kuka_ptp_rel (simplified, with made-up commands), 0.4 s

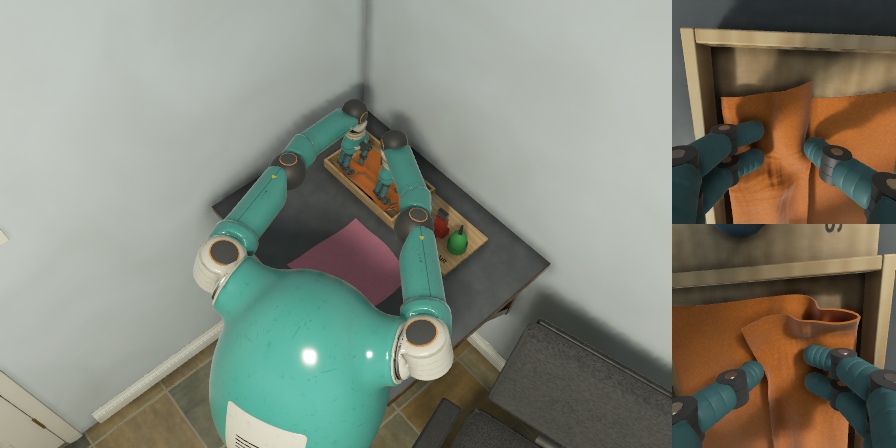R joints 104 3 -68 17 -102 82 62, 625 37 35, 3 -1 -100, -89 45 -4, 30, tips 0 -24 146, 12 23 146, -12 23 147. L joints 99 26 -75 22 -90 80 -9, 683 179 35, 2 -1 -100, 90 -44 2, 30, tips 0 24 145, 12 -23 147, -12 -22 146. Torso joints 433. Base. Camera -445 -296 1550, 50 24 -83, 41 -91 -2

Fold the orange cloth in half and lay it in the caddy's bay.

R: PTP_REL {A1 -0.12, A2 0.30, A3 -0.03, A4 0.58, A5 -0.02, A6 0.06, A7 0.26}
R: GRIP(23.8)
R: SET_thumb({thumb_x 0.0, thumb_y 4.5, thumb_z 0.0})
R: SET_index({index_x 0.0, index_y -4.1, index_z 0.1})
R: SET_middle({middle_x 0.0, middle_y -4.2, middle_z 0.0})
L: PTP_REL {A1 0.42, A2 -1.34, A3 -0.14, A4 -2.62, A5 -0.03, A6 0.42, A7 -1.20}
L: GRIP(24.2)
L: SET_thumb({thumb_x 0.0, thumb_y -4.8, thumb_z -0.1})
L: SET_index({index_x 0.0, index_y 5.2, index_z -1.1})
L: SET_middle({middle_x 0.0, middle_y 3.2, middle_z -0.5})
